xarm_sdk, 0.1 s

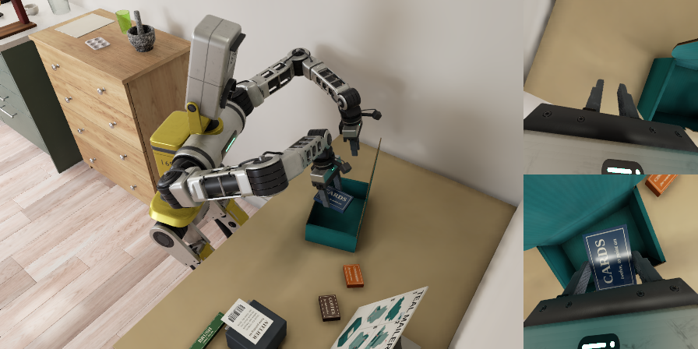R 441 27 131, 29 -6 -96, -26 -97 -2, 73. L 468 290 118, 22 0 -98, 0 -100 0, 26. Base. Camera 568 -917 1082, -27 69 -68, 94 33 -3
right.set_servo_cartesian([440.9, 26.7, 131.5, -178.8, -17.1, -15.1])
right.set_gripper_position(565)
left.set_servo_cartesian([467.5, 289.7, 118.5, 179.8, -12.8, -0.1])
left.set_gripper_position(200)
base.move(0.0, 0.0, 0.0)

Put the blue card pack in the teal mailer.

right.set_servo_cartesian([463.0, 46.8, 118.6, -179.6, -19.6, -3.5])
right.set_gripper_position(545)
left.set_servo_cartesian([467.5, 289.7, 118.3, 179.7, -12.8, -0.1])
